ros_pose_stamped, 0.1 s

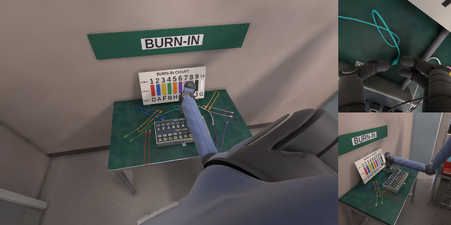R 672 -608 24, 0 -3 -100, -1 -100 3, 24, tips 0 -24 158, 15 22 160, -15 22 160. Base. Head -35 50. Camera 119 -51 952, 52 -36 -77, -57 -82 0
pose: {position: {x: 0.6715, y: -0.6083, z: 0.0239}, orientation: {x: 1.000, y: -0.005, z: -0.002, w: 0.014}}
gripper: {position: 0.0238}
thumb: {thumb_x: 0.0000, thumb_y: -0.0239, thumb_z: 0.1585}
index: {index_x: 0.0152, index_y: 0.0225, index_z: 0.1602}
middle: {middle_x: -0.0152, middle_y: 0.0223, middle_z: 0.1601}
base: {forward: 0.0000, left: 0.0000, turn_left: 0.000}
head: {pan: -0.610, tilt: 0.874}

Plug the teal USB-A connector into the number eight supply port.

pose: {position: {x: 0.6742, y: -0.6098, z: 0.0240}, orientation: {x: 0.999, y: -0.049, z: 0.006, w: -0.008}}
gripper: {position: 0.0241}
thumb: {thumb_x: 0.0000, thumb_y: -0.0244, thumb_z: 0.1584}
index: {index_x: 0.0152, index_y: 0.0222, index_z: 0.1600}
middle: {middle_x: -0.0152, middle_y: 0.0225, middle_z: 0.1600}
head: {pan: -0.607, tilt: 0.873}
